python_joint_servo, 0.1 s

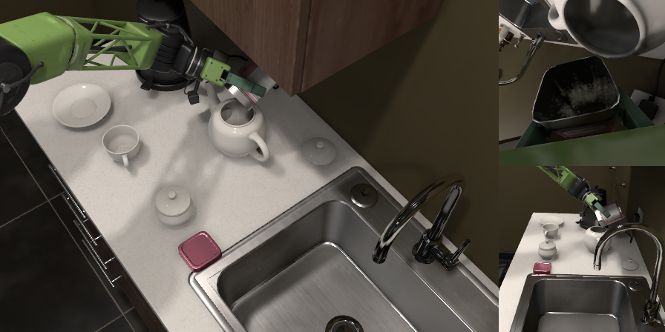R joints -16 38 91 -86 54 78, 1028 75 179, 63 -66 -41, 33 70 -63, 73. Torso joints 546. Camera 421 -655 1225, 36 45 -82, 79 -61 1
arm.servo_j([-0.280, 0.666, 1.583, -1.500, 0.949, 1.356])
arm.gripper.move(0.073)
torso.move(0.546)

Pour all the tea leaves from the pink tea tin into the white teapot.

arm.servo_j([-0.270, 0.686, 1.473, -1.250, 0.958, 1.005])
arm.gripper.move(0.054)
